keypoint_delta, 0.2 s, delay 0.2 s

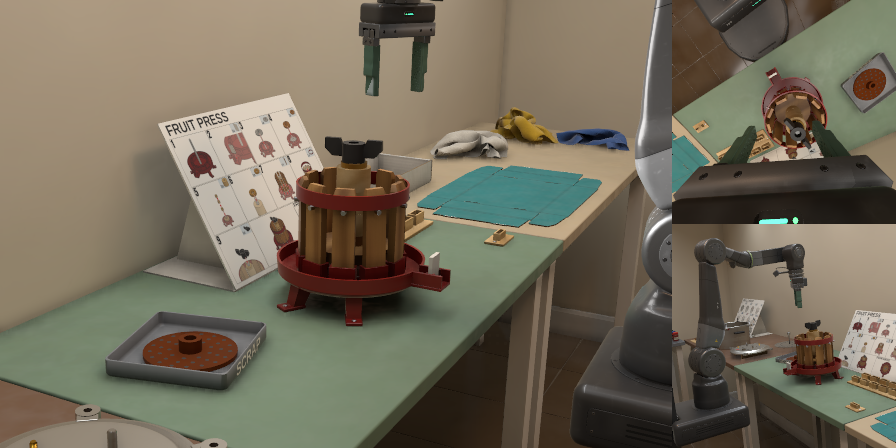R 93 191 1398, 0 100 0, -79 0 -62, 80. Base. Camera 542, 1 28 96, 100 -2 0

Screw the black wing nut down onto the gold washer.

R503498498501500500501501500 B500500500
